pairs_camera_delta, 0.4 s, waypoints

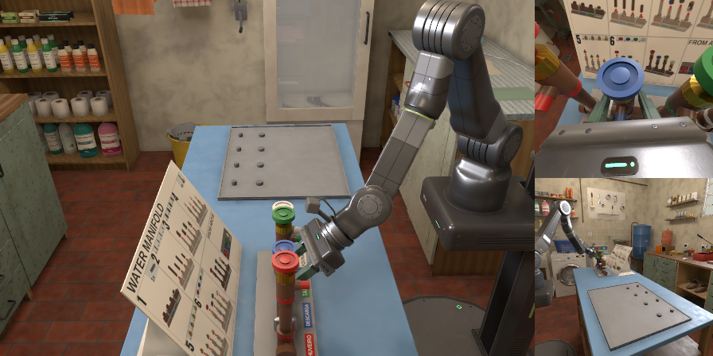R 36 197 946, -73 64 22, -20 -51 84, 51. Base. Camera 791, -3 -85 -52

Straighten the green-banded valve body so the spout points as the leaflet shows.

position x=+67 y=-71 z=-17 rotation rx=+0.0 ry=+2.5 rz=+1.6 | base forward=+0 left=+0 turn_left=+0.0
